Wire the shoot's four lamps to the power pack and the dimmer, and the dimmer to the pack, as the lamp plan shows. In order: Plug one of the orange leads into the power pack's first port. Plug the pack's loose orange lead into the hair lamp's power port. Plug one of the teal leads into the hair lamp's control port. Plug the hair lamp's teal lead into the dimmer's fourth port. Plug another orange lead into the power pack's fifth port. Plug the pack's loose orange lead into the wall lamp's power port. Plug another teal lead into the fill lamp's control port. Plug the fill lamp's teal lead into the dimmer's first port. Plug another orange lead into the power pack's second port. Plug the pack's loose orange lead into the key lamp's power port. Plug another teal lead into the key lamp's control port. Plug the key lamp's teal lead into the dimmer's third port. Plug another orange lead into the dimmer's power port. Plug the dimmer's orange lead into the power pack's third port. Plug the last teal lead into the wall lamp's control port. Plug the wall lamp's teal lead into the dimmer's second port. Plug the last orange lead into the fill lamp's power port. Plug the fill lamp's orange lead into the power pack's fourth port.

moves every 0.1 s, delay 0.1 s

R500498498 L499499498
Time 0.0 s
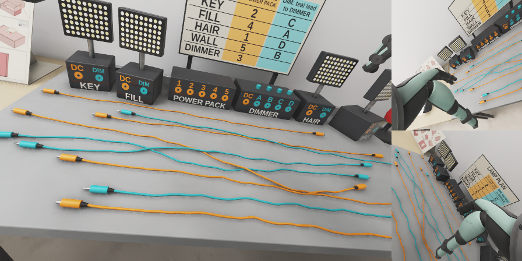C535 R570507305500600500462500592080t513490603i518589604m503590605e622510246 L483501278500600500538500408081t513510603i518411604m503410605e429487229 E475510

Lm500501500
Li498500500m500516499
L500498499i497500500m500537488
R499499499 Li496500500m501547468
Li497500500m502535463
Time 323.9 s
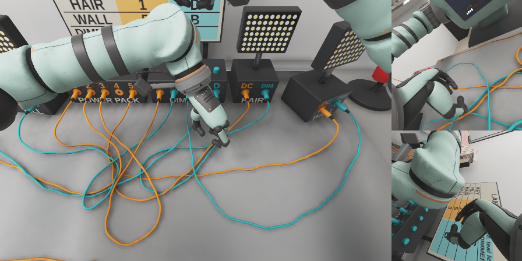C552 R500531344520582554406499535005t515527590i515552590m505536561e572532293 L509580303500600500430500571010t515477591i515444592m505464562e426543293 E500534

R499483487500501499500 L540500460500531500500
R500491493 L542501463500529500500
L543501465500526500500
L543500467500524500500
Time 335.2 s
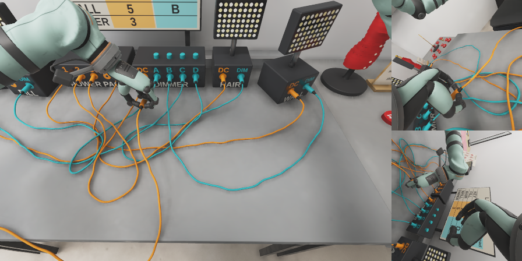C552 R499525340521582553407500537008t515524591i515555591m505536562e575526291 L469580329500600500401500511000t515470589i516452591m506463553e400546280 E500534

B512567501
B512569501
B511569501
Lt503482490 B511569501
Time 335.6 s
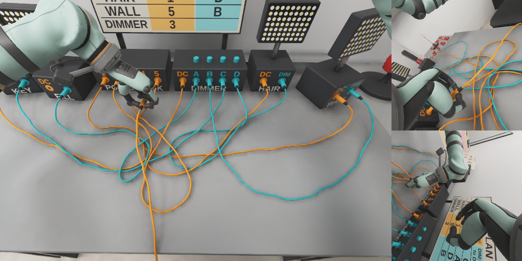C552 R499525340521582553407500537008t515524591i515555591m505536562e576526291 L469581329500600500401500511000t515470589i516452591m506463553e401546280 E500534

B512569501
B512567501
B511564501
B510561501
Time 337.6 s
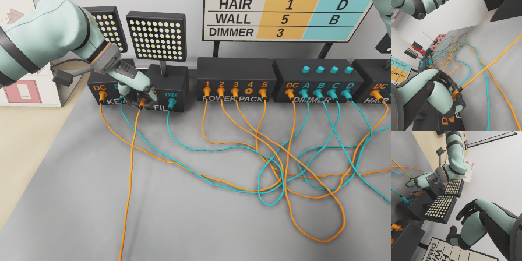C552 R499525340521582553407500537008t515524591i515555591m505536562e572526292 L469581329500600500401500511000t515470589i516453591m506463553e397546281 E500534

hold
hold
hold
hold
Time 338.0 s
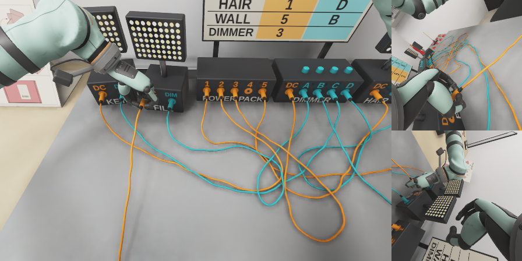C552 R499525340521582553407500537008t515524591i515555591m505536562e572526292 L469581329500600500401500511000t515470589i516453591m506463553e397546281 E500534

hold
hold
hold
hold
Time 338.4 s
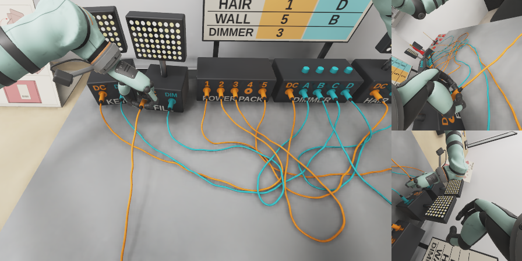C552 R499525340521582553407500537008t515524591i515555591m505536562e572526292 L469581329500600500401500511000t515470589i516453591m506463553e397546281 E500534

hold
hold
hold
hold
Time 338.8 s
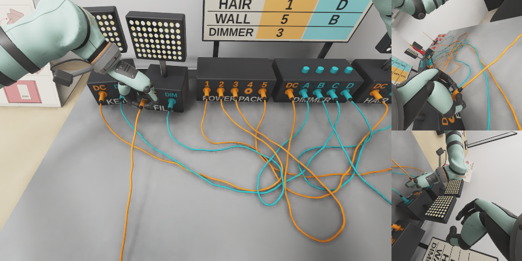C552 R499525340521582553407500537008t515524591i515555591m505536562e572526292 L469581329500600500401500511000t515470589i516453591m506463553e397546281 E500534

hold
hold
hold
hold
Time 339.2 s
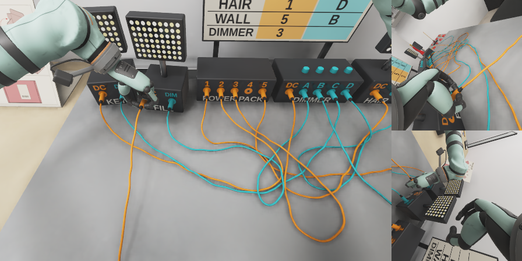C552 R499525340521582553407500537008t515524591i515555591m505536562e572526292 L469581329500600500401500511000t515470589i516453591m506463553e397546281 E500534

hold
hold
hold
hold
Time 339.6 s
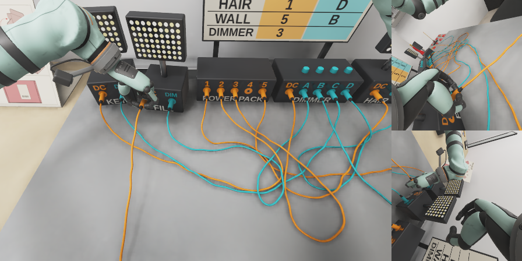C552 R499525340521582553407500537008t515524591i515555591m505536562e572526292 L469581329500600500401500511000t515470589i516453591m506463553e397546281 E500534

hold
hold
hold
hold
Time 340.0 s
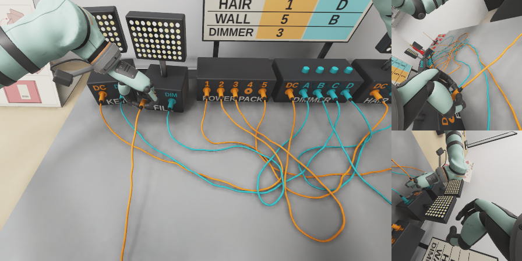C552 R499525340521582553407500537008t515524591i515555591m505536562e572526292 L469581329500600500401500511000t515470589i516453591m506463553e397546281 E500534

hold
hold
R500499500 L501499498
R494502506 L501502493
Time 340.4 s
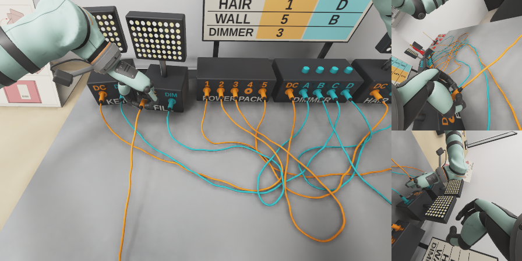C552 R499525340521582553407500537008t515524591i515555591m505536562e572526292 L469581329500600500401500511000t515470589i516453591m506463553e397546281 E500534

R486506513 L500507489
R476510521 L499512492500499500500
R470513527500501500500 L500516497
R472512526 L500516505500499500500
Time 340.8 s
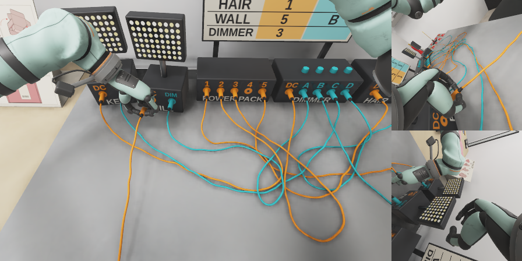C552 R491529348521582553407501537008t515524591i515555591m505536562e564528293 L469585326500600500401500511000t515470589i516453591m506463553e395548280 E500534

R477510522 L500513512
R481511518 L501509515501499501500
R485513514 L502505515
R491514509 L502502512
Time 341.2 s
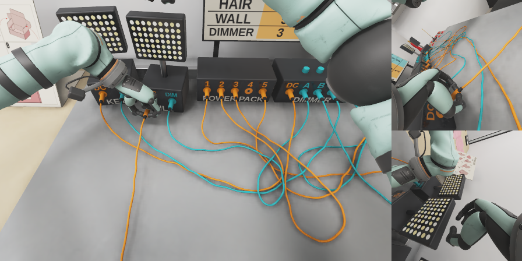C552 R481535358522582552407501538008t515524591i515555591m505536562e551529293 L469591332500600500400500509000t515470589i516453591m506463553e398552281 E500534

R496514504 L501501509
R499512500501500501500 L501499507
R501509498 L502498505
R501506498 L502498503
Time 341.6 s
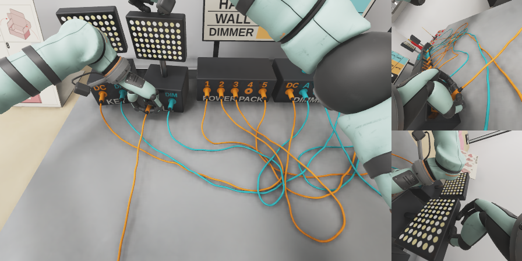C552 R479541360521582553407500538008t514525590i515555591m505536562e548533294 L469592336500600501400500509000t515470589i516453591m506463553e401553283 E500534

L501499501
R501505500i500499501
Rt502499501
Ri500499502
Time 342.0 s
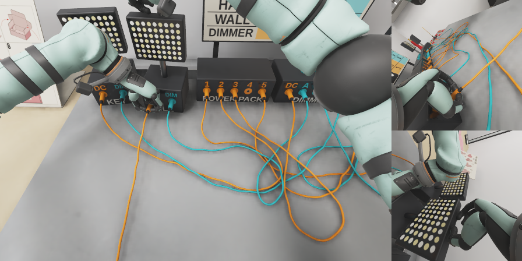C552 R479541360521582553407499538008t513525590i515555590m505536562e549533294 L469592337500600501400499509000t515470589i516453591m506463553e402553284 E500534

Rt502502500i500499501
Rt502505498i501496499m500500498 L500498500
Rt502508497i501493498m500500497 L499498501
hold
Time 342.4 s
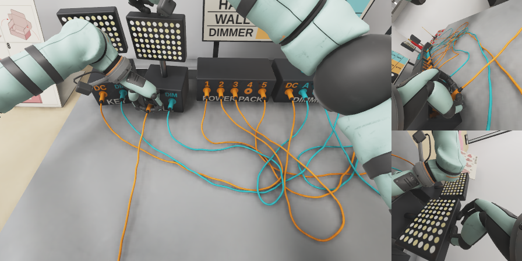C552 R479541360521582553407499538005t514527589i515554590m505536561e549533294 L469592337500600501400499509000t515470589i516453591m506463553e402553284 E500534

Rt501504499m500500497
Rt501500501i500498501
Rt501498502i500500502m500500497
Rt500496502i499501502
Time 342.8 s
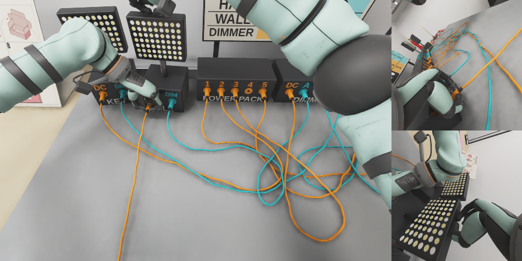C552 R479541360521582553407499538000t515532587i516550588m505536558e549533294 L469592337500600501400500509000t515470589i516453591m506463553e403553284 E500534

Rt500495502i499502502m500500498
Rt500495502m500501499
Ri499502502m500500501
Rt500496502i499502502m500500502
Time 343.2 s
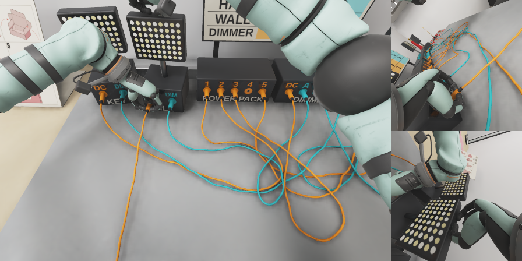C552 R479541360521582553407499538001t514530588i515551589m505537555e549533294 L469592337500600501400500509000t515470589i516453591m506463553e402553284 E500534

Ri499503502m500500503
Li504518485
Rm500500502
Rt501497502m500500502
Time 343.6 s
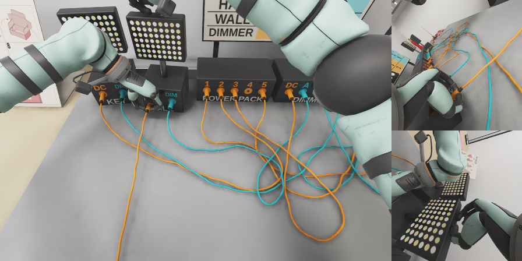C552 R479541360521582553407499538003t514529588i515551589m505537558e549533294 L469592337500600501400499509000t515470589i516453590m506463553e402553284 E500534

hold
Ri499503503
Rm500500501
hold
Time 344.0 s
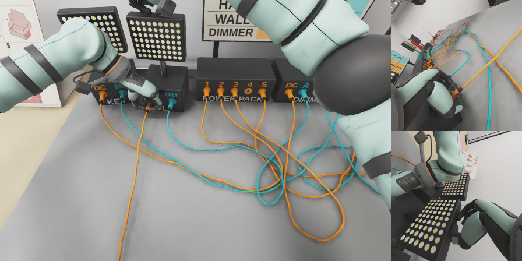C552 R479541360521582553407499538003t514528588i515551589m505537560e549533294 L469592337500600501400499509000t515471589i516453590m506463553e402553284 E500534

Rm500500501
Rt501497502
hold
hold
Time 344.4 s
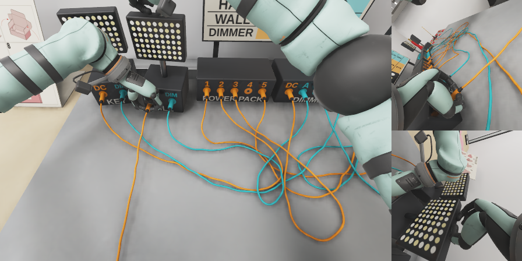C552 R479541360521582553407499538003t514528588i515551589m505536561e549533294 L469592337500600501400499509000t515471589i516453590m506463553e402553284 E500534

L502499501
L504499502
L503498503500501500500
L502498504500502499500
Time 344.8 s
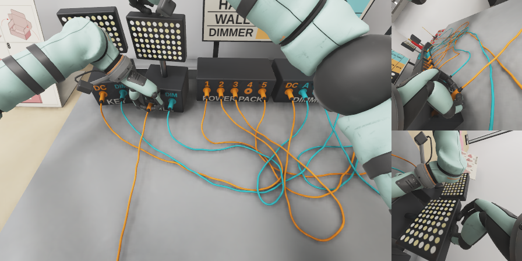C552 R479541360521582553407499538003t514528588i515551589m505536561e549533294 L470592338500600501400499510000t515471589i516453590m506463553e403553285 E500534

L501499504
L501500505
L500499506
L500499506
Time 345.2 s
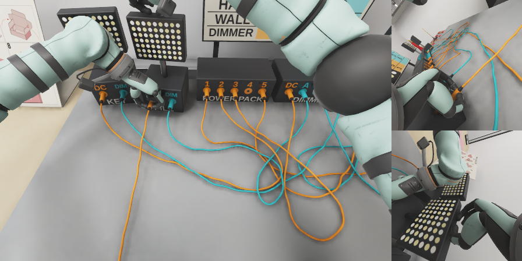C552 R479541360521582553407499538003t514528589i515551589m505536561e549533295 L470592340501600501401500511000t517471589i516453590m506463553e405553286 E500534

L500499507
L500499508
L500500508
L500500509t499481488i504518488
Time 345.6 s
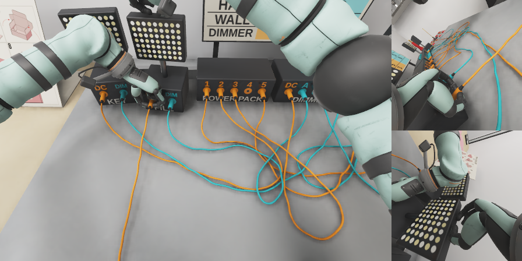C552 R479541360521582553407499538004t514527589i515552590m505537561e548534295 L470592342501600501401501512000t519470589i516453590m506463553e407554288 E500534

L499499508
hold
L500499505
hold
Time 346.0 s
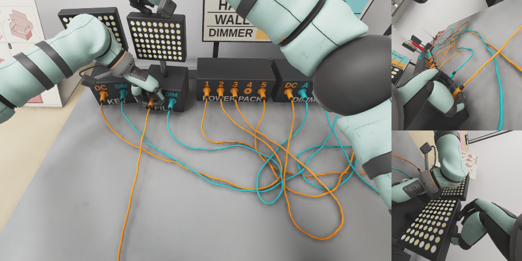C552 R479541361521582553407499538004t514527589i515552590m505537561e548534295 L470592343501600501401500512000t519470589i516453591m506463553e408554288 E500534

hold
hold
hold
hold
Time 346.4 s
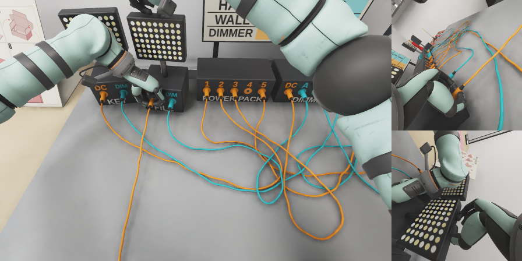C552 R479541361521582553407499538004t514527589i515552590m505537561e548534295 L470592343501600502401500512000t519470590i516453591m506463553e408554288 E500534

hold
hold
hold
hold
